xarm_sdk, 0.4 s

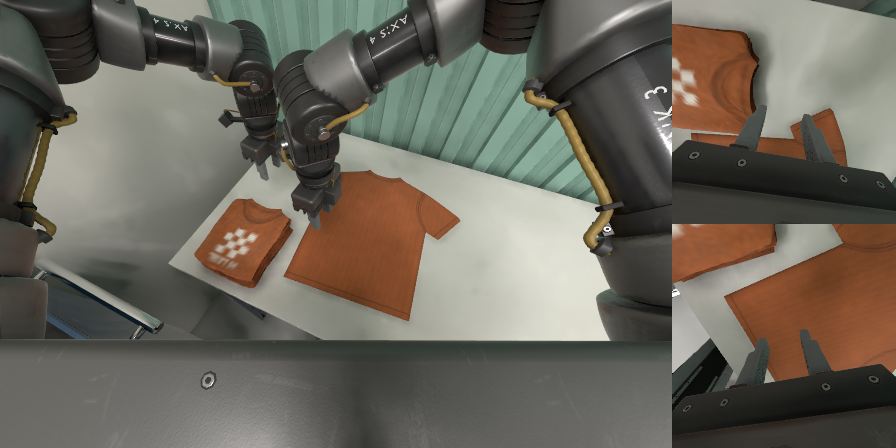R 429 34 164, -2 -3 -100, 89 -46 0, 40. L 592 177 145, 5 9 -99, 89 -46 0, 45. Base. Head 0 58. Camera 119 0 622, 53 0 -85, 0 -100 0
right.set_servo_cartesian([428.5, 33.7, 164.1, -179.8, 1.8, 62.6])
right.set_gripper_position(311)
left.set_servo_cartesian([591.7, 177.1, 145.4, -180.0, -5.9, 62.5])
left.set_gripper_position(345)
base.move(0.0, 0.0, 0.0)
head.move(0.2, 57.9)

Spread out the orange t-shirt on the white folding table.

right.set_servo_cartesian([413.7, 49.0, 139.6, -179.8, 2.0, 44.6])
left.set_servo_cartesian([607.2, 157.5, 124.2, -180.0, -7.0, 44.5])
base.move(0.2, 0.0, 0.0)
